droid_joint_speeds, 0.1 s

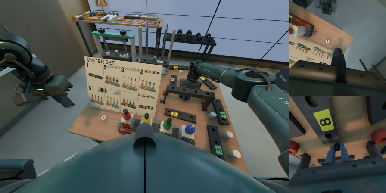R joints 76 24 -103 36 -71 91 23, 529 -276 28, -40 11 -91, -23 -97 -1, 17. L joints 99 78 -91 130 -84 95 -127, 334 303 231, 1 0 -100, -1 100 0, 0. Torso joints 383. Base. Head 0 50. Camera 107 0 547, 64 0 -77, 0 -100 0

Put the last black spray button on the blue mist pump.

[0.30, 0.12, 0.04, 0.22, 0.01, 0.26, 0.13, 1.00, 0.00, 0.01, 0.00, 0.01, 0.00, 0.00, 0.00, 1.00, 0.001, 0.000, 0.000, 0.00, 0.00, 0.00]
